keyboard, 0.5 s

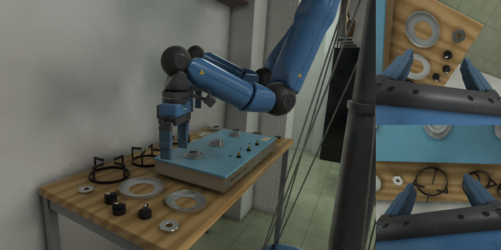R 31 172 1148, 0 100 0, -36 0 -93, 94. L -30 211 663, 0 100 0, -36 0 -93, 94. Base. Camera 394, 0 22 98, 100 -2 0

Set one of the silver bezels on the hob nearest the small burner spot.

R> f6 L> f6
